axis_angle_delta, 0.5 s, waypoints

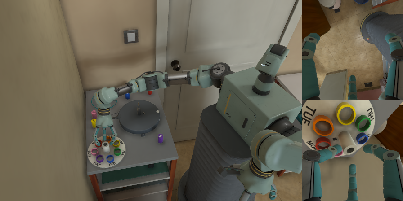R 643 -288 904, 23 45 -87, 15 86 48, 54, tips 0 -35 146, 30 18 147, -30 18 147. L 337 302 1220, 0 0 -100, 0 -100 0, 142, tips 0 82 147, 71 -41 147, -71 -41 147. Base. Camera 725 472 1930, -29 -64 -71, -91 41 0

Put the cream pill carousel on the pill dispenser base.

right position: 0.0 -0.1 -3.4; rotation: -0.49 -0.20 -0.85 0.1; gripper: 3.0; thumb: 0.0 0.8 -0.1; index: -0.9 -0.5 -0.2; middle: 0.9 -0.5 -0.2
left position: 0.0 0.0 0.0; rotation: -1.00 0.06 0.03 0.1
base: 0.0 0.0 0.0
